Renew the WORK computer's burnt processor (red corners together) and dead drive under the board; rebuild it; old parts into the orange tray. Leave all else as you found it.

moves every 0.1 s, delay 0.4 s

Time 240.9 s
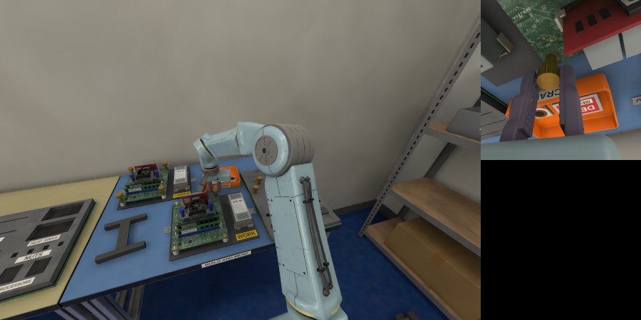C532 R468620380500600500400500508022e518540323

R505500502500557500500e493499496
R505500501500555500500
R506500500500554500500
R505500499500554500500
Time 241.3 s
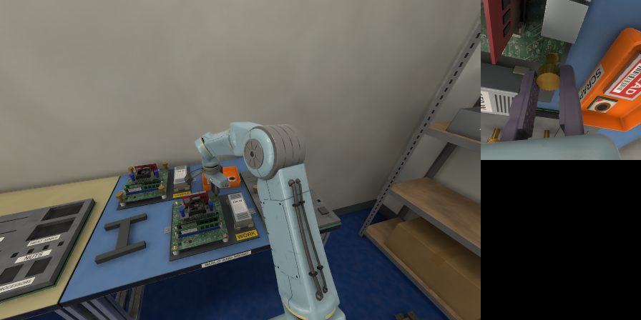C532 R469620382500600500439500579022e513540320

R505500498500554500500
R504500497500547500500
R503500497500536500500
R502500498500523500500
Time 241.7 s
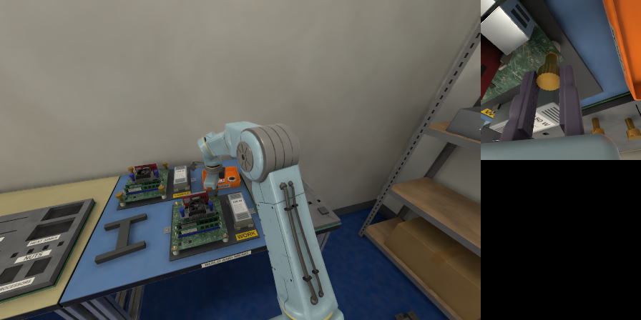C532 R471620383499600500519500598022e509539318

hold
hold
R500500500500500500510
R500500500500500500508
